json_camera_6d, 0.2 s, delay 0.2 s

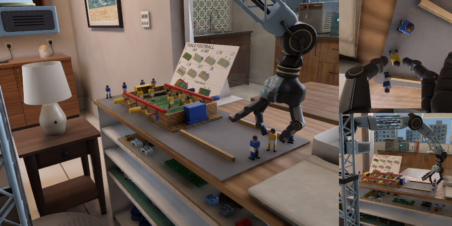R 314 56 854, -5 91 42, -74 -31 59, 35, tips 0 -30 176, 30 122 159, 0 28 178, -30 124 157. Base. Camera 420, -6 -94 -32
{"arm": {"position": [0.314, 0.056, 0.854], "rotation": [-0.670, 0.279, -0.688, -0.741, -0.312, 0.595], "gripper": 0.035, "thumb": [0.000, -0.030, 0.176], "index": [0.030, 0.122, 0.159], "middle": [0.000, 0.028, 0.178], "ring": [-0.030, 0.124, 0.157]}, "base": [0.000, 0.000, 0.000]}

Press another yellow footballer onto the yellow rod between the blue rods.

{"arm": {"position": [0.314, 0.061, 0.856], "rotation": [-0.670, 0.279, -0.688, -0.741, -0.311, 0.595], "gripper": 0.033, "thumb": [0.000, -0.028, 0.176], "index": [0.030, 0.125, 0.157], "middle": [0.000, 0.026, 0.178], "ring": [-0.030, 0.124, 0.158]}, "base": [0.000, 0.000, 0.000]}
